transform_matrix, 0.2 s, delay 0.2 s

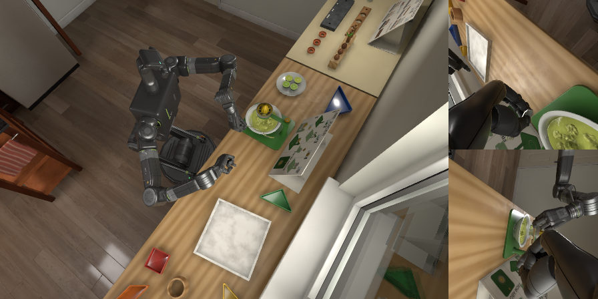R 518 -277 182, 72 24 -65, -35 94 -4, 0, tips 21 44 80, 17 48 124, 6 43 75, -10 40 67, -22 39 60. L 515 -31 157, 66 26 -70, 14 88 46, 0, tips 14 -40 124, 24 -51 126, 6 -53 125, -10 -43 56, -22 -42 51. Base. Camera 664 -687 1387, -16 37 -92, 97 24 -8
right matrix: -0.600 -0.352 0.718 0.518 -0.257 0.935 0.244 -0.277 -0.758 -0.038 -0.652 0.182; gripper: 0.000; thumb: 0.021 0.044 0.080; index: 0.017 0.048 0.124; middle: 0.006 0.043 0.075; ring: -0.010 0.040 0.067; little: -0.022 0.039 0.060
left matrix: -0.738 0.141 0.660 0.515 0.403 0.877 0.263 -0.031 -0.541 0.460 -0.704 0.157; gripper: 0.000; thumb: 0.014 -0.040 0.124; index: 0.024 -0.051 0.126; middle: 0.006 -0.053 0.125; ring: -0.010 -0.043 0.056; little: -0.022 -0.042 0.051
base: 0.000 0.000 0.000

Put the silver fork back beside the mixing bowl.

right matrix: -0.600 -0.353 0.718 0.518 -0.258 0.935 0.244 -0.277 -0.757 -0.039 -0.652 0.182; index: 0.017 0.048 0.125; ring: -0.010 0.040 0.066
left matrix: -0.657 0.143 0.741 0.525 0.564 0.745 0.356 -0.072 -0.501 0.652 -0.570 0.107; thumb: 0.017 -0.057 0.117; index: 0.022 -0.043 0.122; middle: 0.005 -0.043 0.120; ring: -0.010 -0.043 0.055; little: -0.021 -0.041 0.051
